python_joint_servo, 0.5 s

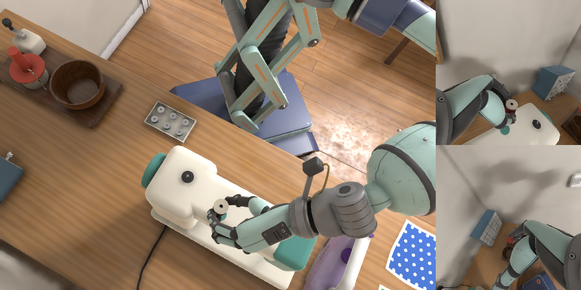R joints 133 39 -63 113 -72 101 -37, 362 -65 743, 19 73 -66, 75 -54 -37, 96, tips 15 -12 123, 21 106 124, 4 106 125, -13 107 122. L joints 90 128 -97 115 124 -36 10, 329 548 362, 35 -59 -73, -87 -50 -2, 20, tips 16 -31 124, 24 -67 125, 6 -65 125, -10 -43 55. Torso joints 495. Camera 398 638 994, -14 -31 -94, -96 29 5
right.servo_j([2.314, 0.683, -1.091, 1.979, -1.259, 1.767, -0.646])
right.gripper.move(0.096)
right.move_thumb(0.015, -0.012, 0.123)
right.move_index(0.021, 0.106, 0.124)
right.move_middle(0.004, 0.106, 0.125)
right.move_ring(-0.013, 0.107, 0.122)
left.servo_j([1.563, 2.237, -1.694, 2.002, 2.170, -0.626, 0.177])
left.gripper.move(0.020)
left.move_thumb(0.016, -0.031, 0.124)
left.move_index(0.024, -0.067, 0.125)
left.move_middle(0.006, -0.065, 0.125)
left.move_ring(-0.010, -0.043, 0.055)
torso.move(0.495)

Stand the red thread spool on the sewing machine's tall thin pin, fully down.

left.servo_j([1.578, 2.240, -1.738, 2.000, 2.174, -0.607, 0.147])
left.gripper.move(0.005)
left.move_thumb(0.017, -0.043, 0.120)
left.move_index(0.023, -0.060, 0.123)
left.move_middle(0.005, -0.060, 0.123)
left.move_ring(-0.010, -0.043, 0.056)
